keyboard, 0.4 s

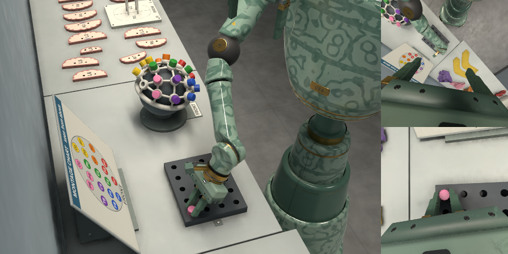R 30 1113 839, -44 87 -23, -46 0 89, 23. L 150 547 910, 0 100 0, 74 0 -67, 110. Base. Camera 1959, 1 69 73, 100 -2 0

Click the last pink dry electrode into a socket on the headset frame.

R> a3 r57 w7 i1 l1 x11
